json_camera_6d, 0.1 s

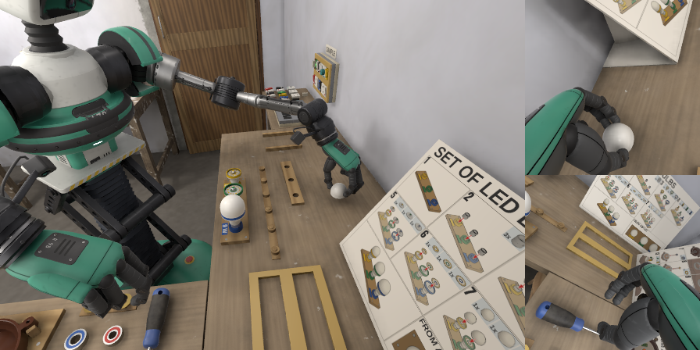R -205 170 369, 7 81 58, 100 -5 -5, 32, tips 15 23 124, 24 71 125, 6 70 125, -10 40 66, -22 39 59. L 212 37 704, 6 82 58, -78 -32 54, 34, tips 16 -21 124, 23 -69 125, 6 -70 125, -10 -41 60, -21 -39 55. Base. Camera 1297, -6 -81 -58
{"right": {"position": [-0.205, 0.170, 0.369], "rotation": [0.014, -0.585, 0.811, 0.998, -0.047, -0.051], "gripper": 0.032, "thumb": [0.015, 0.023, 0.124], "index": [0.024, 0.071, 0.125], "middle": [0.006, 0.070, 0.125], "ring": [-0.010, 0.040, 0.066], "little": [-0.022, 0.039, 0.059]}, "left": {"position": [0.212, 0.037, 0.704], "rotation": [-0.623, 0.481, -0.617, -0.780, -0.322, 0.537], "gripper": 0.034, "thumb": [0.016, -0.021, 0.124], "index": [0.023, -0.069, 0.125], "middle": [0.006, -0.070, 0.125], "ring": [-0.010, -0.041, 0.060], "little": [-0.021, -0.039, 0.055]}, "base": [0.000, 0.000, 0.000]}

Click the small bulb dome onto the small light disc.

{"right": {"position": [-0.205, 0.170, 0.370], "rotation": [0.014, -0.584, 0.811, 0.998, -0.047, -0.051], "gripper": 0.032, "thumb": [0.015, 0.023, 0.124], "index": [0.024, 0.071, 0.125], "middle": [0.006, 0.070, 0.126], "ring": [-0.010, 0.040, 0.066], "little": [-0.021, 0.039, 0.059]}, "left": {"position": [0.189, 0.008, 0.689], "rotation": [-0.710, 0.439, -0.550, -0.702, -0.378, 0.604], "gripper": 0.019, "thumb": [0.017, -0.046, 0.117], "index": [0.022, -0.057, 0.122], "middle": [0.006, -0.059, 0.121], "ring": [-0.010, -0.041, 0.058], "little": [-0.021, -0.040, 0.053]}, "base": [0.000, 0.000, 0.000]}
